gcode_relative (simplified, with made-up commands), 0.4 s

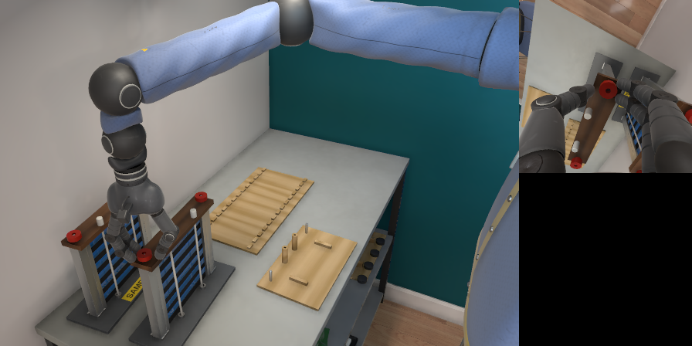R 786 107 276, -1 1 -100, 93 37 0, 36, tips 0 -30 177, 15 29 179, -15 29 178. Base. Camera 217 637 907, 41 -75 -52, -88 -47 -2

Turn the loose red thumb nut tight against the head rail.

G91 G1 X0.8 Y-2.4 Z6.2 A0.1 B0.0 C40.9 S36.0
